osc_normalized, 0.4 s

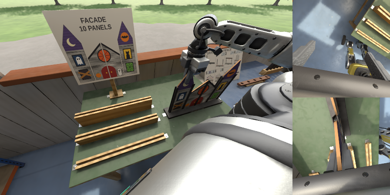R 292 -427 266, 0 0 -100, -95 32 0, 5. L 401 331 559, 0 0 -100, 0 -100 0, 110. Base. Head -37 47. Camera 104 -48 550, 55 -41 -73, -60 -80 0

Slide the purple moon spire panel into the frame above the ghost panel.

[-0.001, 0.001, -0.004, -0.002, -0.003, -0.001, 0.40, 0.000, 0.000, 0.000, 0.000, 0.000, 0.000, -1.00, 0.000, 0.000, 0.000, 0.000, 0.000]
